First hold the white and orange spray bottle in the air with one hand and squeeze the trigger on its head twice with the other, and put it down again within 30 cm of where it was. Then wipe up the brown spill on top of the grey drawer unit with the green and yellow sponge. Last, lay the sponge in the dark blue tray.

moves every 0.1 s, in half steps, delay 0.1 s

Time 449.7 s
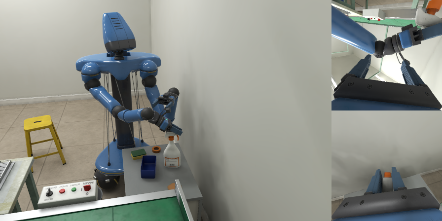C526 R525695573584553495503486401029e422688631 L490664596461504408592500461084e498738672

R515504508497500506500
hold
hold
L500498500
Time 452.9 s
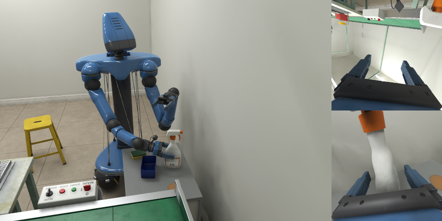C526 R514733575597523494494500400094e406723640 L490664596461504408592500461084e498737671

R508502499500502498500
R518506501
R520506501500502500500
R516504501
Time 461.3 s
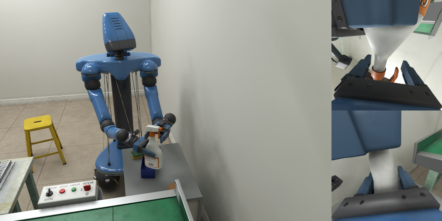C526 R488708539589523461459500409060e398717629 L482683535460503409591501460083e487726652

L517496547
L529496570
R498494500 L533498584500500500510
R484500483500506500500 L516518590505506495500
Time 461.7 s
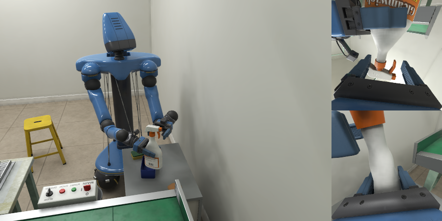C526 R488708539589523461460500409060e398717629 L488683549460504408592501460083e489732659

R471512467500514500500 L494540586512514490500
R460538457500518500500 L472560574516520486500
R459560455500516498500 L457574566519522483500
R462564459500514500500 L452580561519524481500
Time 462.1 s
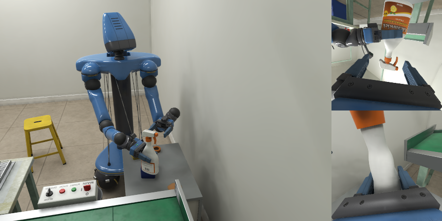C526 R481716530584522451450500414060e395719629 L484695565450518415586497449093e488739668

R470556471500512500500 L450580561521526481500
R482542485 L449578563521526481500
R489532492500504500500 L451578563521524481500
R494524497 L454578561521524481500
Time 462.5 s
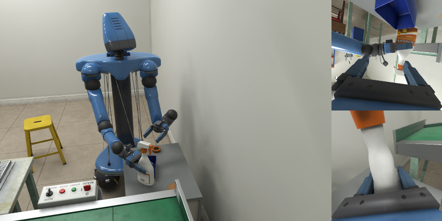C526 R477728526581522446444500417060e393720629 L473713578440538429575495434093e485744675

R498524502 L456578562519524481500
R500524502 L455578564519524481500
R500522502500500500534 L455578564521524483500
R500510502 L456574560521522483500
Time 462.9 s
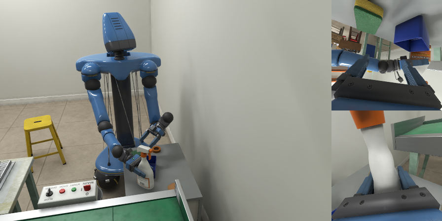C526 R476734525581522446444500417060e393720629 L464731592436556448561496421093e480747681

L461568556519520483500
L470554546514516486500
L481538531509512491500
L489520517507506495500
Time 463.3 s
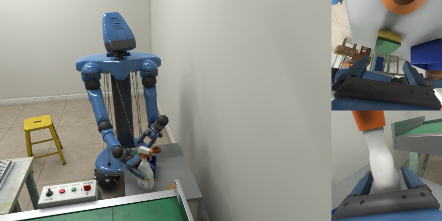C526 R476733526581522446444500417093e393720629 L457743602436567462551499414093e476750686

L497504504502502498500
R500502500
L500498500
hold
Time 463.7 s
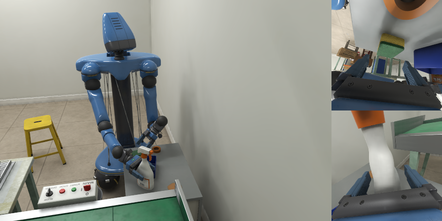C526 R476734526581523446444500417094e393720629 L456743602437568464550500413093e475750686

hold
hold
hold
L500500498
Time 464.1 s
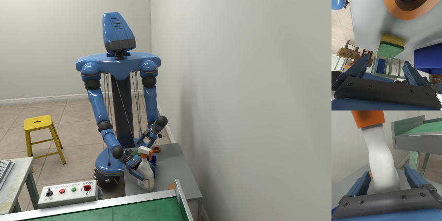C526 R476734526581523446444500417094e393720629 L456743602437568464550500413093e475750686

R500500500
hold
hold
R482496513
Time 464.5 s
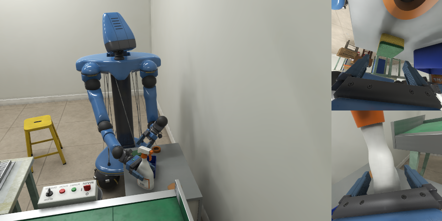C526 R476734525581523446444500417094e393720629 L457744602437568464550500413093e475750686

R461492526
R441484537
R432476546
R420472546
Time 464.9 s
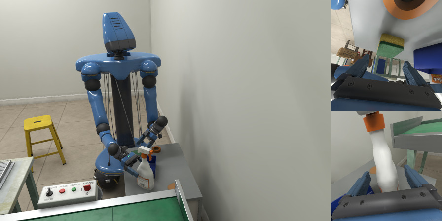C526 R465731533581523445444500417094e386731637 L456744602436568464550500413093e475750686

R413470539
R408478516
R410490496
R427496490
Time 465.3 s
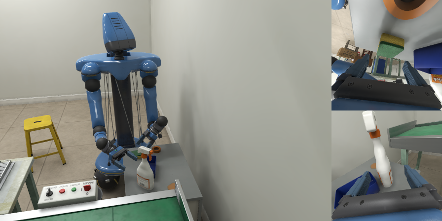C526 R445727537581523445444500417094e376738642 L457744602436568463550500413093e475750686

R449498490
R475498494
hold
R500500500
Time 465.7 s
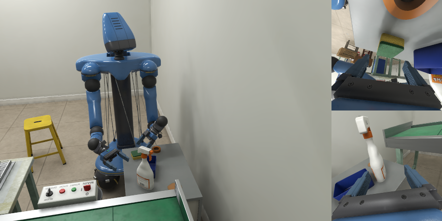C526 R438727536581523446444500417094e373738642 L457744602437568463550500413093e475750686

hold
L500502500
L496514497
L493528495500502500500
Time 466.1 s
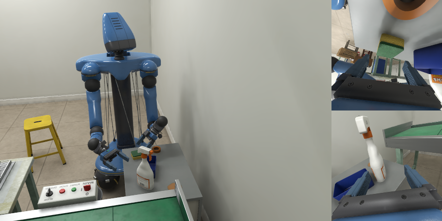C526 R438727536581523446444500417094e373738642 L456745602437568464550500413093e475750687

L490534496
L490534496
L492530497
L494526497
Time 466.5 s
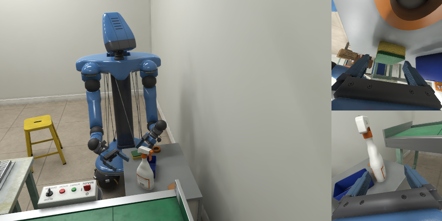C526 R438727536581523446444500417094e373738642 L454752601436568464549500413093e474751689

hold
L498504500
L500500500
L500500500500500500460
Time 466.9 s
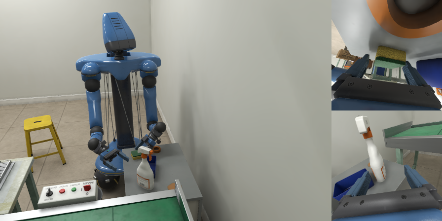C526 R438727536581523446444500417094e373738642 L454754601436568464549500413093e473751690

L500498500500500500460
L500498500500500500460
L500500502500500500460
L500500502500500500460
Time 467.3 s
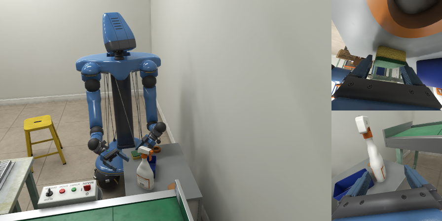C526 R438727536581523446444500417094e373738642 L454754601436568464549500413064e473751690

L500500500500500500490
L500500500500500500490
L500502500500500500490
L500502500500500500490
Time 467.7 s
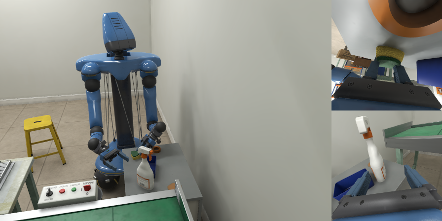C526 R438727536581523446444500417094e373738642 L454754601436568464549500413047e473751690

L500502500500500500490
L500500500500500500490
L500502500502500498497
L500504500502500498490
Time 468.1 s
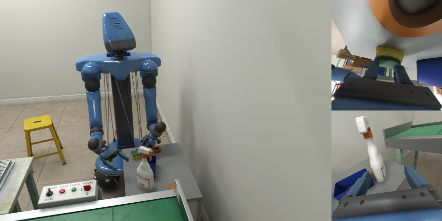C526 R438727536581523446444500417094e373738642 L454754601436568464549500413040e473751690

L500502500500500500490
L500502500500500500490
hold
hold
